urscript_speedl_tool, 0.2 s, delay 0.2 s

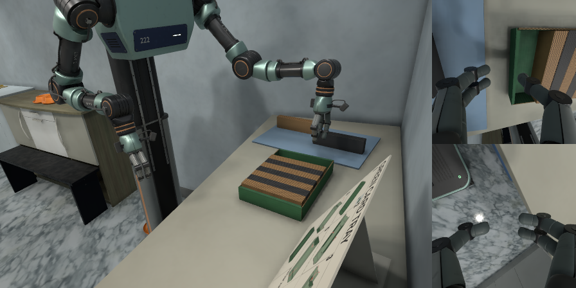R -273 441 723, 18 95 -24, 49 -30 -82, 40, tips 0 -29 130, 12 28 131, -12 28 131. L 333 432 904, -11 99 -12, -63 -16 -76, 42, tips 0 30 145, 12 -29 147, -12 -29 147. Base. Camera 547, -4 43 90, 100 9 0

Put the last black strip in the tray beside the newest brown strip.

speedl(in_tool([0.000, 0.000, 0.000, 0.00, 0.00, 0.00]), a=5) # right
rq_move(175) # right
set_thumb([0.000, 0.000, 0.000]) # right
set_index([0.000, 0.000, 0.000]) # right
set_middle([0.000, 0.000, 0.000]) # right
speedl(in_tool([0.040, -0.224, -0.014, 0.23, 0.18, 0.08]), a=5) # left
rq_move(174) # left
set_thumb([0.000, -0.007, 0.000]) # left
set_index([0.000, 0.000, 0.000]) # left
set_middle([0.000, 0.000, 0.000]) # left
set_base([0.000, 0.000, 0.00])
